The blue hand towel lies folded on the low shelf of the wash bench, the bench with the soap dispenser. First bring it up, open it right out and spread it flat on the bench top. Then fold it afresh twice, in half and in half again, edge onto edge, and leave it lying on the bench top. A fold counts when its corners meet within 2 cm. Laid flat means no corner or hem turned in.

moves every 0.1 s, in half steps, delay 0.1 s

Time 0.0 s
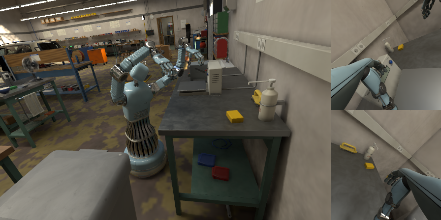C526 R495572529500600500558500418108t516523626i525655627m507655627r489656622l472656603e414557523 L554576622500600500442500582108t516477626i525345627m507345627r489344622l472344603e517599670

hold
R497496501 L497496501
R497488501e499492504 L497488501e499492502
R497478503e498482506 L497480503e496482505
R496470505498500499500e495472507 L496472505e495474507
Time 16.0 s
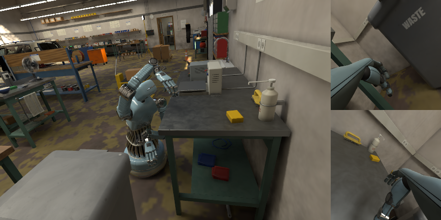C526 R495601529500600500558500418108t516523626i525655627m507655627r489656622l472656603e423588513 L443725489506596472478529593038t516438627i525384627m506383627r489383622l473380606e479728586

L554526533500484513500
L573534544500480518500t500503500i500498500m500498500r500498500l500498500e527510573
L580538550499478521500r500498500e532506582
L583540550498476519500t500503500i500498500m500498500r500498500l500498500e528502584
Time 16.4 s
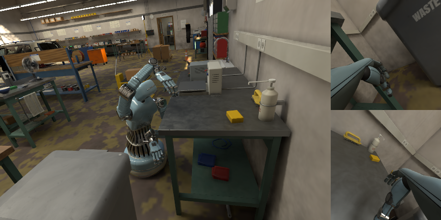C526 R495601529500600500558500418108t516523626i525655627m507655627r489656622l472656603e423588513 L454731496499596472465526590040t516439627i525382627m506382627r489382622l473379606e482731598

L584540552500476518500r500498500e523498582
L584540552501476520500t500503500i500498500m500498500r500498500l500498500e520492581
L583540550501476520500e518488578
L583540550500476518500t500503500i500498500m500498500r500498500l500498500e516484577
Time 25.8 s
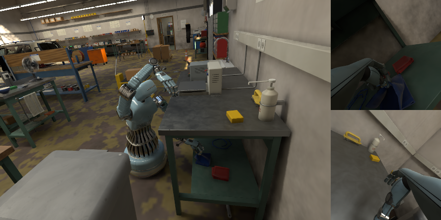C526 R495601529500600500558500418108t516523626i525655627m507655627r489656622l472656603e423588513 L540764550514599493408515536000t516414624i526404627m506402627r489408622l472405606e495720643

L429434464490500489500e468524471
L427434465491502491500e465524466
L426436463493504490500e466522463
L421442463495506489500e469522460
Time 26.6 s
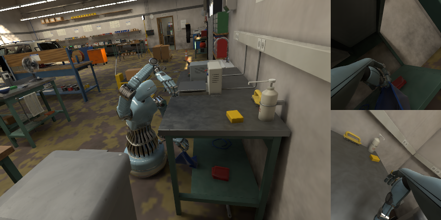C526 R495601529500600500557500418108t516523626i525655627m507655627r489656622l472656603e423587513 L508738534529594482415534541000t515414624i526404627m506402627r489408622l472405606e481730628

L409460465505518488500e464512453
L407460466505518487500e461510452
L407462466505518487500t503483492e460508451
L407460466505518488500e459504449
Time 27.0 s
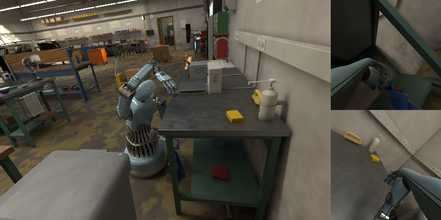C526 R495601529500600500557500418108t516523626i525655627m507655627r489656622l472656603e423588513 L488729526536591481425540552000t515414624i526404627m506402627r489408622l472405606e473733618

L409460465505518488500e456500448
L410462467504518489500t503481490i496517495m500513497r500502500l500502500e455498451
L418466469504516489500e458496456
L429468473504514489500t503480490i495517495e463494460
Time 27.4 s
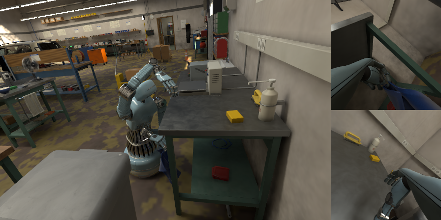C526 R495601529500600500558500418108t516523626i525655627m507655627r489656622l472656603e423588513 L468720519542588480436545562000t516413624i526405627m506402628r489409622l472406606e463733607

L446476480503510492500t503479489i494516495m499513496e473494469
L464484486502508495500e493496472
L481492494i496517494e505498482
Le505500493
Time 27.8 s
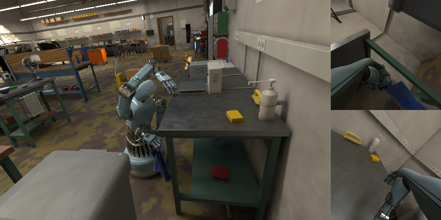C526 R495601529500600500558500418108t516523626i525655627m507655627r489656622l472656603e423587513 L456714514547586478445548568000t514414624i524407628m506404628r489410622l472407606e458731598

hold
Li494515494
Li494514494
hold
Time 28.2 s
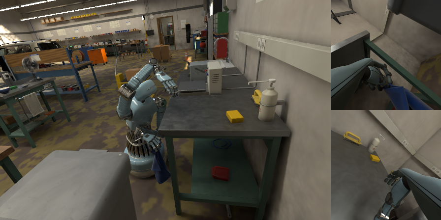C526 R495601529500600500558500418108t516523626i525655627m507655627r489656622l472656603e423588513 L456714514546586478445547569000t515414624i528409628m506404628r489410622l472407606e458732598

hold
Li493512495
hold
hold
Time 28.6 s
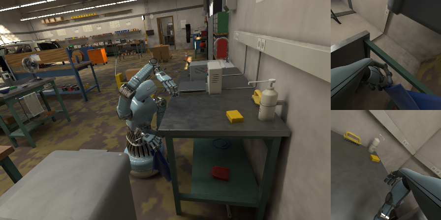C526 R495601529500600500558500418108t516523626i525655627m507655627r489656622l472656603e423587513 L456714514546586478445547569000t514414624i527410627m506403628r489410622l472407606e458732598

hold
Lt505479489
hold
hold
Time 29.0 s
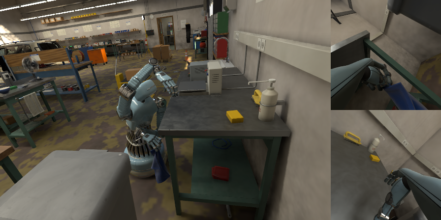C526 R495601529500600500558500418108t516523626i525655627m507655627r489656622l472656603e423587513 L456714514546586478445547569000t514414624i527409627m506403628r489410622l472407606e458732598

hold
hold
hold
hold
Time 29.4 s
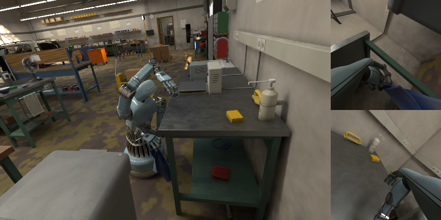C526 R495601529500600500558500418108t516523626i525655627m507655627r489656622l472656603e423587513 L456714514546586478445547569000t514414624i527409627m506403628r489410622l472407606e458732598

hold
hold
hold
hold
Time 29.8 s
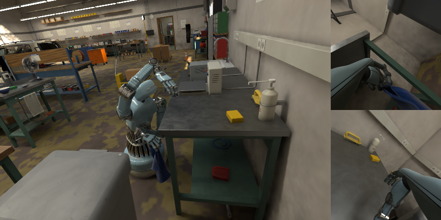C526 R495601529500600500558500418108t516523626i525655627m507655627r489656622l472656603e423588513 L456714514546586478445547569000t514414624i526409627m506403628r489410622l472407606e458732598

hold
hold
hold
hold
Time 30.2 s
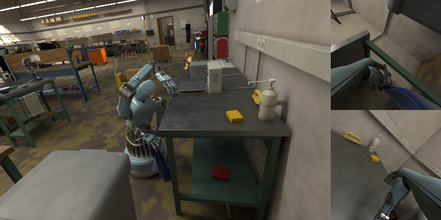C526 R495601529500600500558500418108t516523626i525655627m507655627r489656622l472656603e423587513 L456714514546586478445547569000t514414624i526409627m506403628r489410622l472407606e458732598

hold
hold
R499494503 L500494500e506496495
R499486503 L500488500e511490490
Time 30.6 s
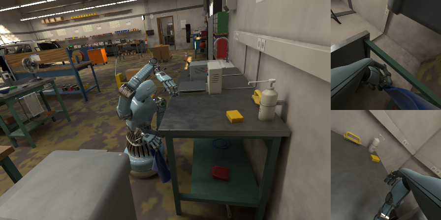C526 R495601529500600500558500418108t516523626i525655627m507655627r489656622l472656603e423587514 L456714514546586478445547569000t514414624i526409627m506403628r489410622l472407606e459731598

R497480504e496484504 L501480502e510482493
R497476504e494478505 L498476501e505474497
R497468504499500498500e490470507 L498470501e503468501
R497462504e489464510 L500462500498500501500e502462504
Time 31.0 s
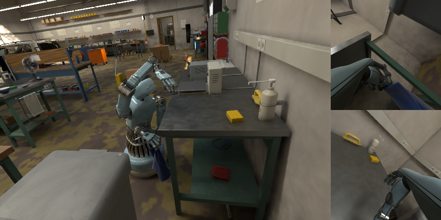C526 R495597530500600500557500418108t516523626i525655627m507655627r489656622l472656603e422584515 L456710514546586478445548568000t514414624i526409627m506403628r489410622l472407606e460728596

R498458501e488460512 L501458502e500458504
R499452503e489458514 L499452503e498456501
R499448503e489456519 L498446501e496454497
R499450503e488456517 L500450500499500498500e497454499
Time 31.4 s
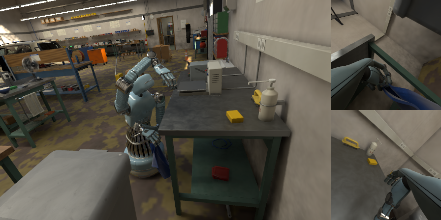C526 R494586530501600500558500418108t516523626i525655627m507655627r489656622l472656603e419573519 L456699514546586477445548568000t514414624i526409627m506403628r489410622l472407606e459716597

R498458501e488460512 L500458500e500456504
R500462500e489462510 L500462500e503456505
R500460500497500499500e490460512 L501460502e502454504
R499458503e490460512 L499458503e500454504
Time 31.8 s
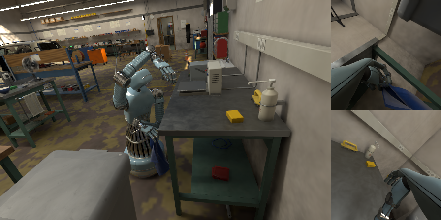C526 R494576530501600500558499418108t516523626i525655627m507655627r489656622l472656603e417564522 L456690514547585477445549568000t514414624i526409627m506403628r489410622l472407606e460706597

R499458503e490460512 L498458501e500454504
R500458500e488458512 L500456500e499454503
R500460500e488460512 L500458500e500454504
R498458501e490460512 L498458501e500454504
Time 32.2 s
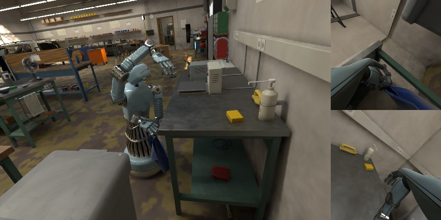C526 R494567530501600499558499418108t516523626i525655627m507655627r489656622l472656603e415555525 L456680514547585477445549568000t514414624i526409627m506403628r489410622l472407606e459696598

R499458503e490460512 L498460501e500454504
R501460502e490460512 L500462500e501454506
R500458500e490460512 L501458502e500454504
R500458500e490460512 L501456502e500454504
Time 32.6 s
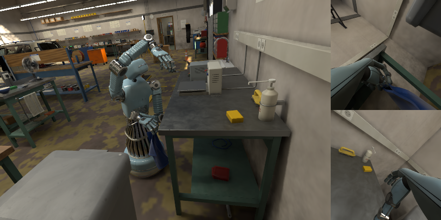C526 R494559531501600499558499418108t516523626i525655627m507655627r489656622l472656603e414548527 L456673514547585477445549568000t514414624i526409627m506403628r489410622l472407606e459688599

R498458501e490460512 L498458501e498454505
R500460500500500500500e492460511 L500460500e498454505
R500458500e493460512 L500458500e500454504
R500458500e493460512 L500458500e500454504
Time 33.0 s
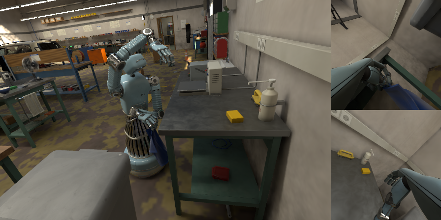C526 R494550531501600499558499418108t516523626i525655627m507655627r489656622l472656603e412539530 L456664514547585477445549568000t514414624i526409627m506403628r489410622l472407606e459678600

R500460500e492460511 L500460500e500454504
R500462500e492460511 L499462503e501454506
R500458500e493460512 L499458503e498454505
R501458502e495460512 L500458500e497454504
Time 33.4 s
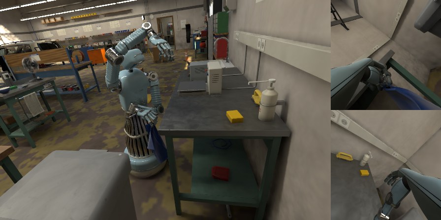C526 R494542530501600499558499418108t516523626i525655627m507655627r489656622l472656603e410530532 L456655514547585477445549568000t514414624i526409627m506403628r489410622l472407606e459668601

R500462500e494460510 L500460500e500454504
R499460498e494460510 L500460500e500454504
R500458500e495460512 L500456500e497454504
R501460502e495460512 L500460500e497454504
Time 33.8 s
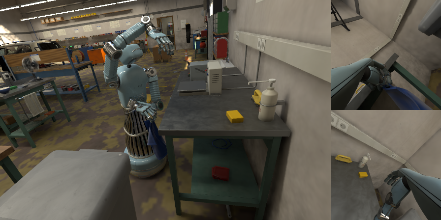C526 R494531530501600499558499418108t516523626i525655627m507655627r489656622l472656603e409519536 L456645514547585477445549568000t514414624i526409627m506403628r489410622l472407606e459655602

R500460500e495460509 L500462500e500454504
R499458498e496460511 L500458500e499454503
R500458500e496460511 L498458501501500502500e497456504
R501462502502500499500e495460509 L499460503e499456503
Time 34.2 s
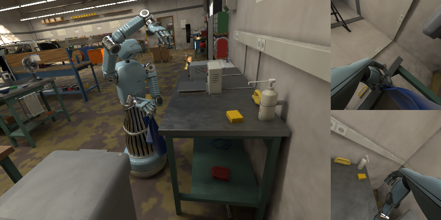C526 R494524530500600499558499418108t516523626i525655627m507655627r489656622l472656603e408512537 L456637514547585477445549568000t514414624i526409627m506403628r489410622l472407606e459648603

R500462500e495460509 L501460502e505454502
R499460498e497460508 L500460500e508452498
R500460500e497462508 L500462500e506452499
R500460500e498460510 L500460500e504454500
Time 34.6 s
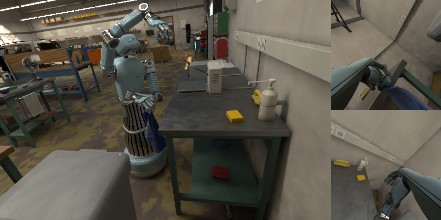C526 R494514530501600500558500418108t516523626i525655627m507655627r489656622l472656603e407502540 L456627514546586477445548568000t514414624i526409627m506403628r489410622l472407606e460635603

R500462500e497462508 L500462500e501456502
R500462500e497462508 L500462500e499456503
R502466499e498462505 L498464501e498458505
R502470499e497464504 L498470501e499458507
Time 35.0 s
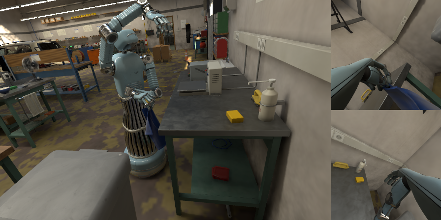C526 R495507530501600500558499418108t516523626i525655627m507655627r489656622l472656603e407495541 L456620514546586477444548568000t514414624i526409627m506403628r489410622l472407606e460628604

R500476500501500502500e496470502 L500478500e499464507
R500482500e498480501 L500482500e500476504
R500490500e498490501 L500488500e500488500
R500496500 L500496500502500499500
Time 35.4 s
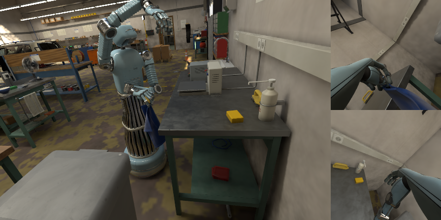C526 R495502529500600500558500418108t516523626i525655627m507655627r489656622l472656603e407489542 L456615514546586477444548568000t514414624i526409627m506403628r489410622l472407606e460620605

R500498500
hold
hold
hold
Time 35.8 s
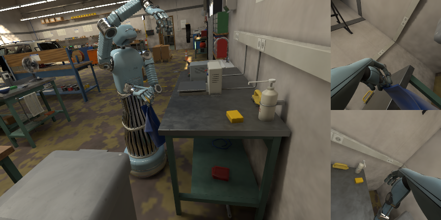C526 R495501529500600500558500418108t516523626i525655627m507655627r489656622l472656603e407489542 L456615514546586478445547568000t514414624i526409627m506403628r489410622l472407606e460620605

hold
E494494
E477477
E458458
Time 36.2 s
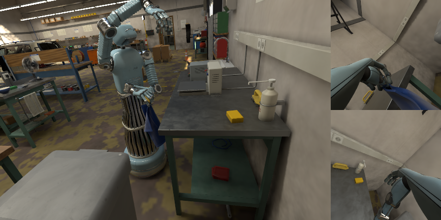C526 R495501529500600500558500418108t516523626i525655627m507655627r489656622l472656603e407488542 L456614514546586478445547568000t514414624i526409627m506403628r489410622l472407606e460620605

E453452
E466465
hold
hold
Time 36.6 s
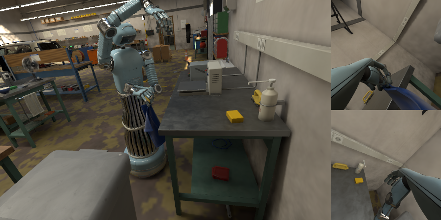C526 R495501529500600500558500418108t516523626i525655627m507655627r489656622l472656603e407488542 L456614514546586478445547568000t514414624i526409627m506403628r489410622l472407606e460620605

hold
hold
hold
hold
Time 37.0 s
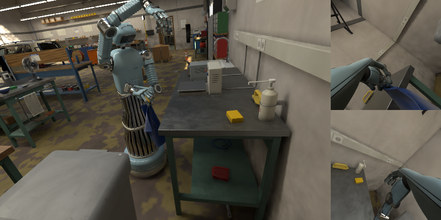C526 R495501529500600500558500418108t516523626i525655627m507655627r489656622l472656603e407488542 L456614514546586478445547568000t514414624i526409627m506403628r489410622l472407606e460620605

hold
hold
hold
hold
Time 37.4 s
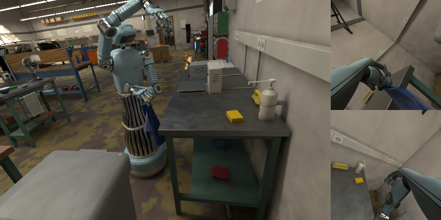C526 R495501529500600500558500418108t516523626i525655627m507655627r489656622l472656603e407488542 L456614514546586478445547568000t514414624i526409627m506403628r489410622l472407606e460620605

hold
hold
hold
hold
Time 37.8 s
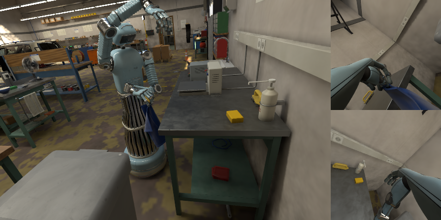C526 R495501529500600500558500418108t516523626i525655627m507655627r489656622l472656603e407488542 L456614514546586478445547568000t514414624i526409627m506403628r489410622l472407606e460620605

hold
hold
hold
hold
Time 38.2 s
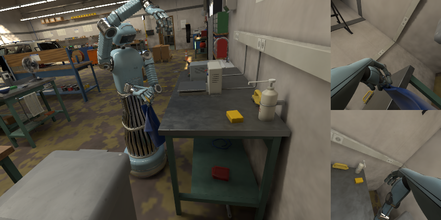C526 R495501529500600500558500418108t516523626i525655627m507655627r489656622l472656603e407488542 L456614514546586478445547568000t514414624i526409627m506403628r489410622l472407606e460620605

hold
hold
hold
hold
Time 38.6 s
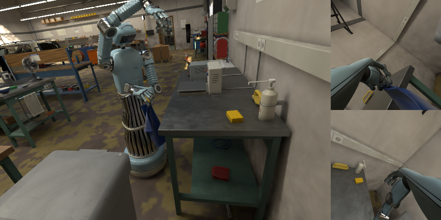C526 R495501529500600500558500418108t516523626i525655627m507655627r489656622l472656603e407488542 L456614514546586478445547568000t514414624i526409627m506403628r489410622l472407606e460620605

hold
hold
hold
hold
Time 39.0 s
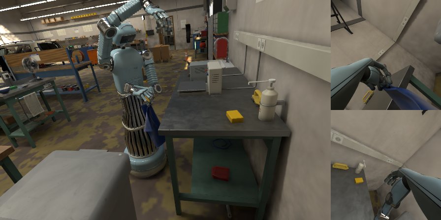C526 R495501529500600500558500418108t516523626i525655627m507655627r489656622l472656603e407488542 L456614514546586478445547568000t514414624i526409627m506403628r489410622l472407606e460620605

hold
L503480500500506500500
L507458500500512500500
L513434500498518501500
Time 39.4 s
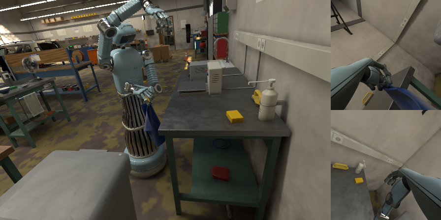C526 R495501529500600500558500418108t516523626i525655627m507655627r489656622l472656603e407488542 L456611514546586476447547570000t514414624i526409627m506403628r489410622l472407606e460620605

L518418501498524501500e543484490
L523408500500526500500e550476487
L532412498500526500500e552474485
L549434498500520500500e563474497
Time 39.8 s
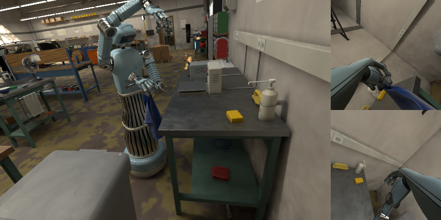C526 R495501529500600500558500418108t516523626i525655627m507655627r489656622l472656603e407488542 L460594513540586469460547578000t514414624i526409627m506403628r489410622l472407606e469616603

L570460496498512501500e573474512
R500498500 L588482496498506501500i495513495
L598496496
L605506495500500503500
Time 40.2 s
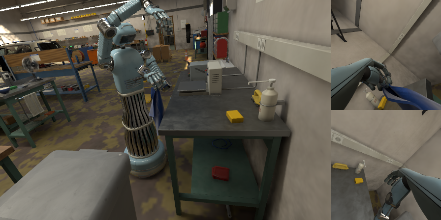C526 R495501529500600500558500418108t516523626i525655627m507655627r489656622l472656603e407488542 L476586512536587465466547582000t514413624i526409627m506403628r489410622l472407606e483611605

L608508495
L608510495
L606508494500498503500
L605510495e544476537
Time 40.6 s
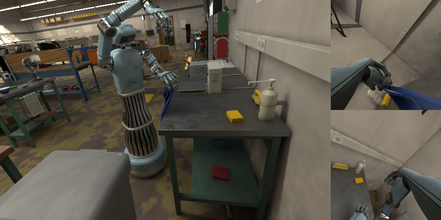C526 R495501529500600500558500418108t516523626i525655627m507655627r489656622l472656603e407488542 L503588510534588466465545582000t514413624i526409627m506403628r489410622l472407606e496607617

L605514495501498502500
L600520496500498503500
L592528495501498504500
L585538495502498506500
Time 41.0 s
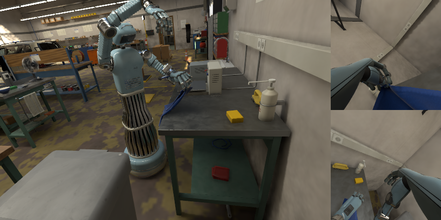C526 R495501529500600500558500418108t516523626i525655627m507655627r489656622l472656603e407488542 L524592509532589467463544582000t514413624i526409627m506403628r489410622l472407606e504602623

L580546496503498508500
L577550499503496508500
L573552497503496508500
L575552495503496508500
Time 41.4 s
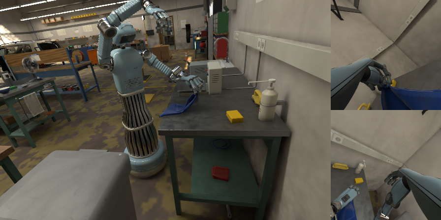C526 R495501529500600500558500418108t516523626i525655627m507655627r489656622l472656603e407488542 L541602509527591469459540582000t514413624i526409627m506403628r489410622l472407606e506600625

L575552495503496508500
L570552496503496508500
L566552497505496509500
L556550497505496509500
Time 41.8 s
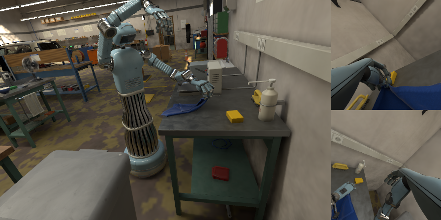C526 R495501529500600500558500418108t516523626i525655627m507655627r489656622l472656603e407488542 L557613508521594472455535582000t514413624i526409627m506403629r489410622l472407606e509596623

L546546497505496509500
L539542498503496508500
L532538498503496508500
L522530499502496506500
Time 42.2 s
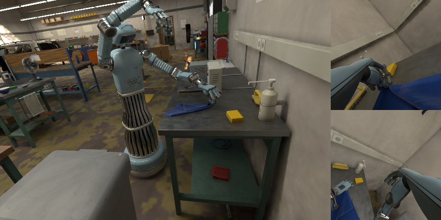C526 R495501529500600500558500418108t516523626i525655627m507655627r489656622l472656603e407488542 L566622508516596475450530582000t514413624i526409627m506403629r489410622l472407606e510592619

L516520501502498503500
hold
hold
L500500500
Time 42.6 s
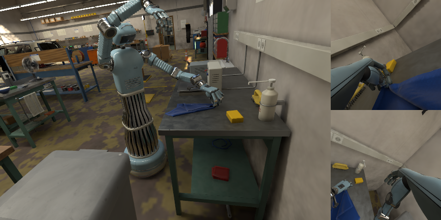C526 R495501529500600500558500418108t516523626i525655627m507655627r489656622l472656603e407488542 L568625508515596476450528582000t514413624i526409627m506403629r489410622l472407606e510591617

hold
hold
L499500498
L500502497t504486494i497507497m500508497r500495501l500496500
L502502496t503504501i500493500m500496499r500488501l500488501
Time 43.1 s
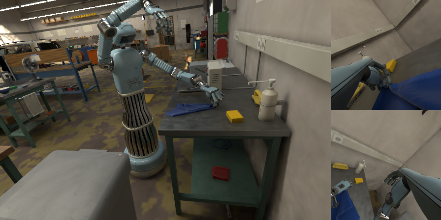C526 R495501529500600500558500418108t516523626i525655627m507655627r489656622l472656603e407488542 L568625507515596476449528582000t514413624i526409627m506403629r489410622l472407606e510592617

L504500495t503519503i499480500m500486499r500482501l500481500
L502500496t503522503i500478500m500485498r500487500l500485501
L502500496t502519502i499482500m500488499r500488499l501488499
L501500494t500510502i499494500m500495500r500492499
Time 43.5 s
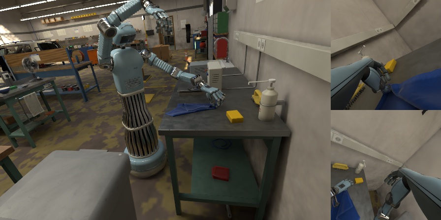C526 R495501529500600500558500418108t516523626i525655627m507655627r489656622l472656603e407488542 L569625506515596476449528582025t517430626i526389627m506389627r489393623l472388607e510591616

L501500494t499503500l500496499
L502502496t499501500i500502500
L502500496501500502500t500498498
L500484497505502504500t501497498
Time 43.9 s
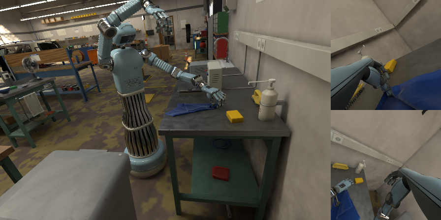C526 R495501529500600500558500418108t516523626i525655627m507655627r489656622l472656603e407488542 L569626505514596476449528582035t516438628i525386628m506386627r489386622l472383606e510590614

L501470502509504505500
L506468518510506507500
L508478537513506507500
L510492555516506508500
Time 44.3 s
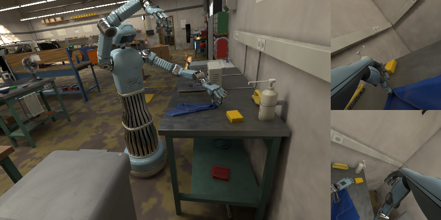C526 R495501529500600500558500418108t516523626i525655627m507655627r489656622l472656603e407488542 L570620509509598484451518585033t516435627i525387628m506386627r489386622l472383606e514584615

L513502566516508508500
L512506564515506509500
L510504553510504507500
L505502529506502505500
